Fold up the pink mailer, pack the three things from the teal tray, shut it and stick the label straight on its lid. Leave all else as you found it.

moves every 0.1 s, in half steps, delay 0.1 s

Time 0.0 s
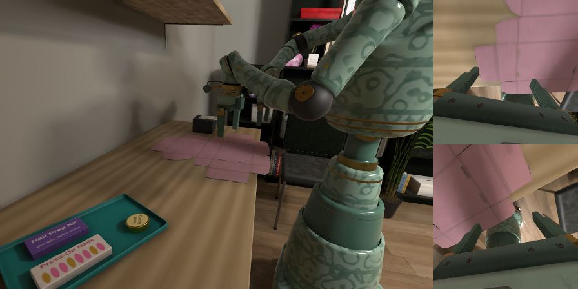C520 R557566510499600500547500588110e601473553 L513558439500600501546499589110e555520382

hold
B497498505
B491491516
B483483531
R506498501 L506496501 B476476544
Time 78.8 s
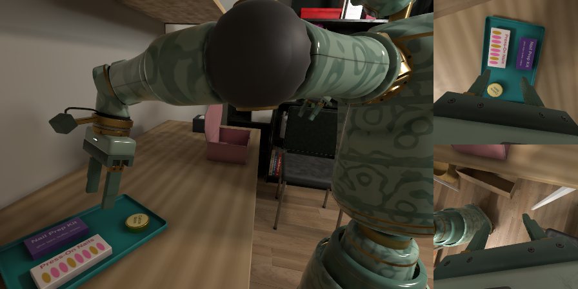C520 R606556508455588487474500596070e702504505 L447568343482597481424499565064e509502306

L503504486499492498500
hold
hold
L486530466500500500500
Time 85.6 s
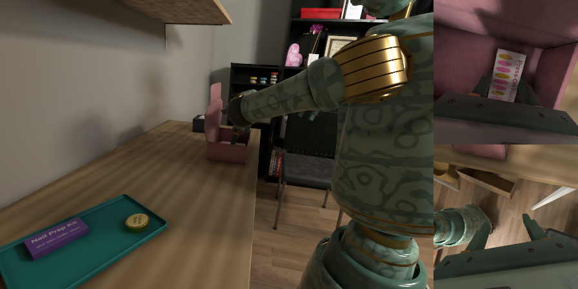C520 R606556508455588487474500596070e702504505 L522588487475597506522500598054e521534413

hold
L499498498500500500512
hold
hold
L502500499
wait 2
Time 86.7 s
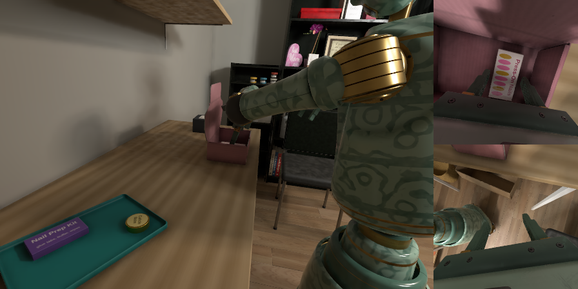C520 R606556508455588487474500596070e702504505 L523581487475597506522500598066e519532413

L503412467500498500496
L494452414500496500500
L487480376497494499500
L486488366497492499497
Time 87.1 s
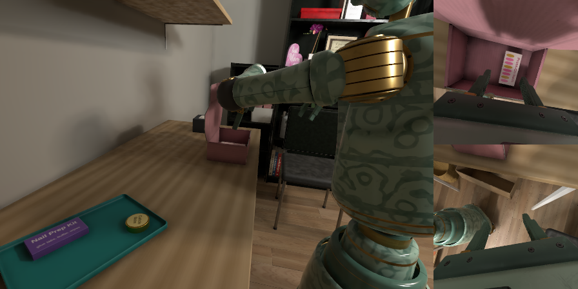C520 R606557509455588487474500596070e702504505 L523563478474596507521499598062e510522408

L487490365497492499500e431456399
L487490365497492499500
L484490364496492498500
L478490365496492498500
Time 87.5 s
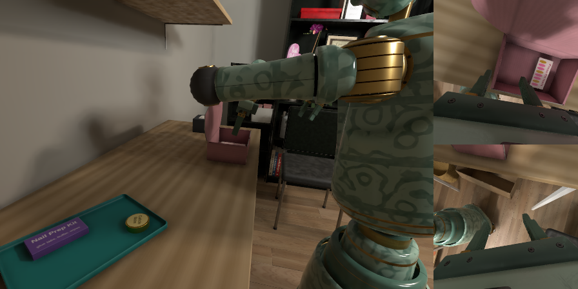C520 R606556508455588487474500596070e702504505 L520561449474596505516499599059e495515385

L464492369497488499500e475484372
L450494376497480499500e488496362
L430498386497472499500
L413500396497464499500
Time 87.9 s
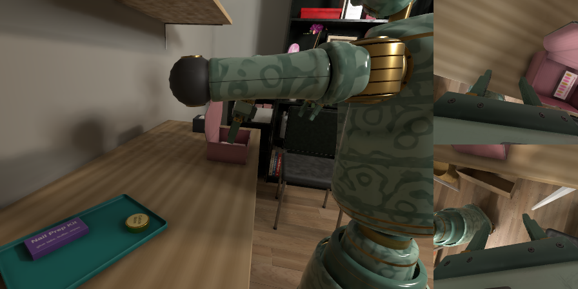C520 R606556508455588487474500596070e702504505 L513559421474597502506499600059e490512357

L403502403497462499500
L400504409498462501500
L396504411498462501500
L394502412500462500500
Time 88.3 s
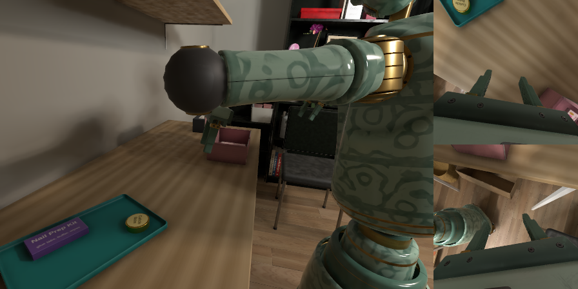C520 R606556508455588487474500596070e702504505 L492560400475597495479500598059e494509331

L395502414499462503500
L398502415499462503500
L398506415498462501500
L398512415498464501500
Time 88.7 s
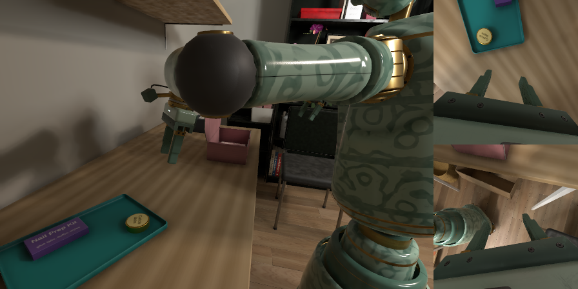C520 R606556508455588487474500596070e702504505 L469561381478597488452500588059e501507318

L399518416499466503500
L400522418499468503500
L406524424499470503500
L419524433499474503500
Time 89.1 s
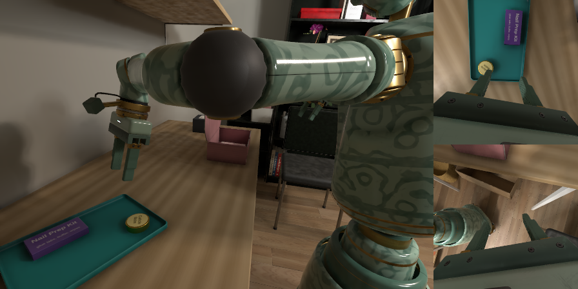C520 R606556508455588487474500596070e702504505 L447564363482597482431500572059e502507316

L437518447499480503500
L461512467500488500500
L479506485498494501500
L491502496499498503500
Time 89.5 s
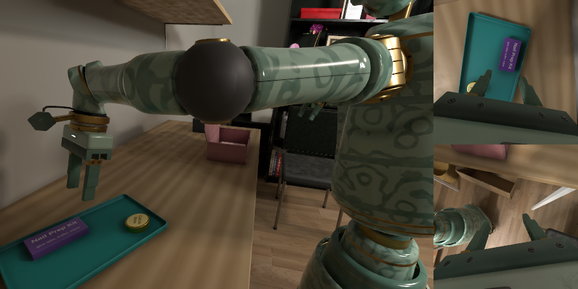C520 R606556508455588487474500596070e702504505 L433569351485597480420501560059e500509320

hold
hold
hold
hold
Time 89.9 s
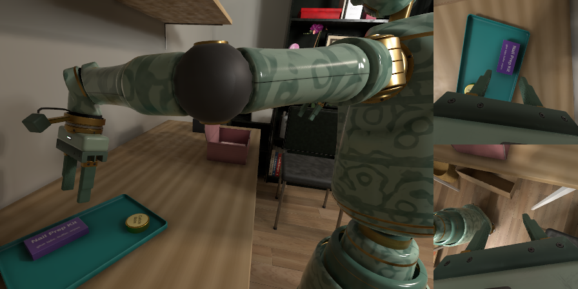C520 R606556508455588487474500596070e702504505 L432569351485597479420500560059e500509320

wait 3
L481532477500502500500
L462566458500504500500
L464580456
L476574468500502500500
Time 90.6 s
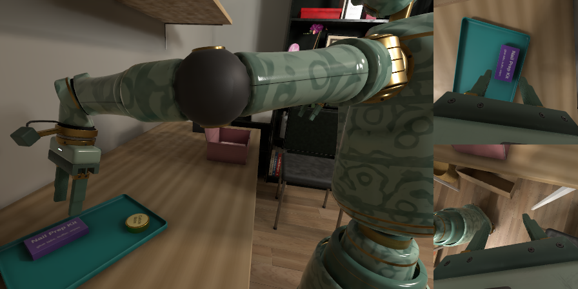C520 R606556508455588487474500596070e702504505 L428576346485597480420500561059e499512322

L488552484
L496532493
L499514498
L502504499
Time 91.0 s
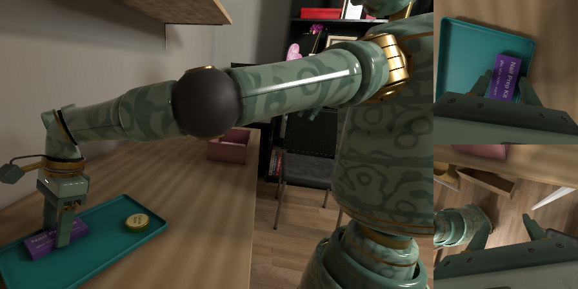C520 R606556508455588487474500596070e702504505 L424588342485597480421500561059e498516326

hold
hold
hold
L500500500500500500496
hold
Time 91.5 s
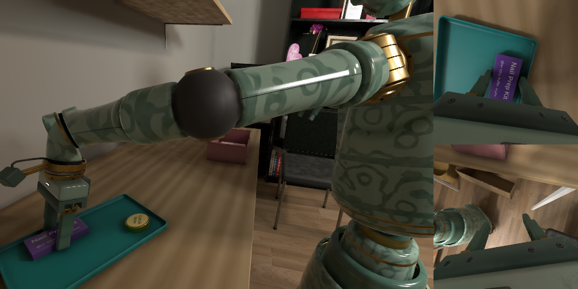C520 R606556508455588487474500596070e702504505 L424589342485597480421500561059e498517326

hold
L500498500500500500496
hold
L502498499500500500496
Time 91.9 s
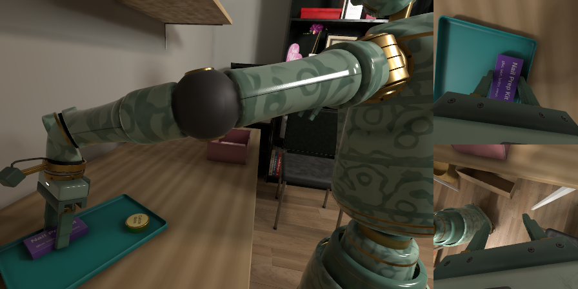C520 R606556508455588487474500596070e702504505 L424589342485597480421500561051e498517326

hold
L500500500500500500496
L500478500
L500438500
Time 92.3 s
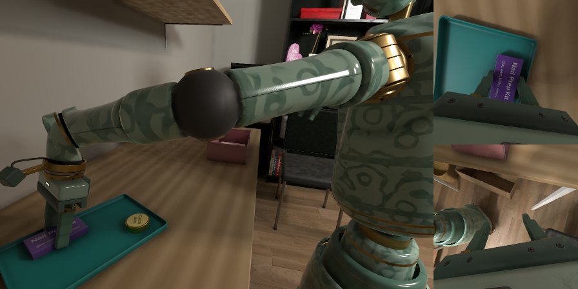C520 R606556508455588487474500596070e702504505 L424589342485597479421501561049e498517326

L502410499
L500402500
L500426500500500500500
L500466500
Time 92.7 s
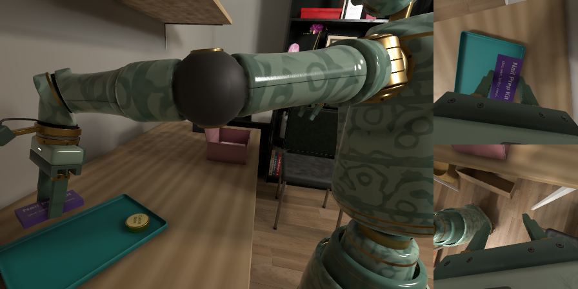C520 R606556508455588487474500596070e702504505 L424570342484597480421500562049e498511323

hold
hold
hold
L543488535500512500500
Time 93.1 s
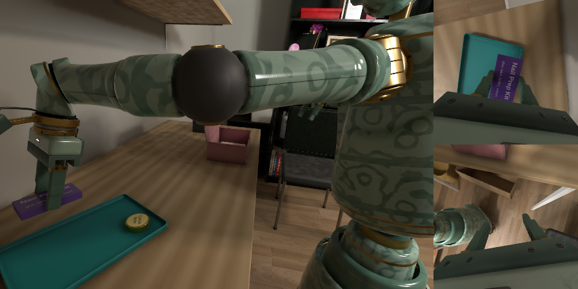C520 R606556508455588487474500596070e702504505 L424568342484597480421500562049e499510322

L584478573500524500500
L601472581500530500500
L601474584501530497500
L602480585501530497500
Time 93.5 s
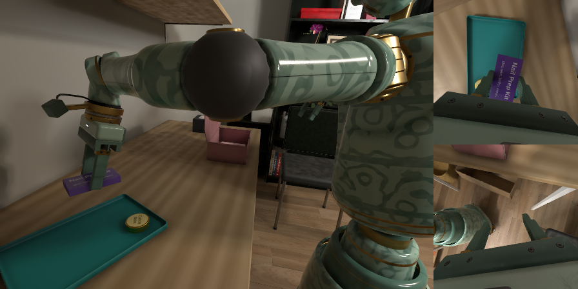C520 R606556508455588487474500596070e702504505 L441563356479596482434499575049e503507315

L600484586501532497500
L602490585501534497500
L603496587501534497500
L604500589501534497500e479506531
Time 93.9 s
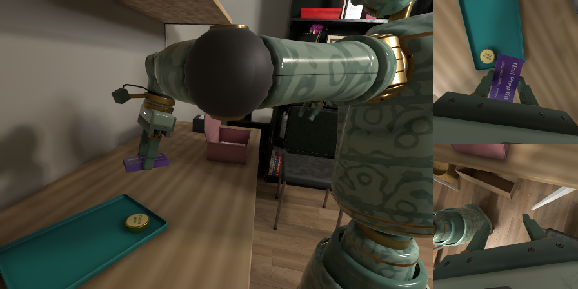C520 R606556508455588487474500596070e702504505 L463560375476596488454500589049e503506314

L603500587501536497500
L604500589502536499500
L605500586502536499500
L603500587501536497500
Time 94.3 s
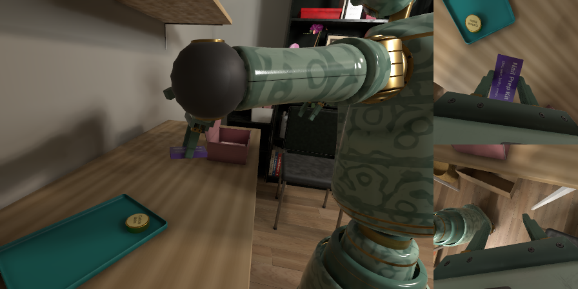C520 R606556508455588487474500596070e702504505 L486560394474596495479500598049e498509323

L600500591499536498500
L595500597500536500500
L586500602502536499500
L572502606502528499500
